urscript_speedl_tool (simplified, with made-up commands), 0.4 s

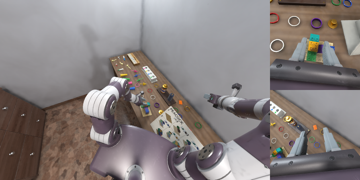R 481 488 306, 23 70 67, 94 0 -33, 43. L 96 777 428, 69 70 17, 22 2 -98, 43. Base. Camera 907, 0 80 60, 100 0 0

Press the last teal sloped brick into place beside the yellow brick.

right: speedl(in_tool([0.000, 0.000, 0.001, 0.00, 0.00, 0.00]), a=5)
right: rq_move(138)
left: speedl(in_tool([0.002, -0.001, -0.008, 0.00, 0.00, 0.00]), a=5)
left: rq_move(139)
set_base([0.000, 0.000, 0.000])
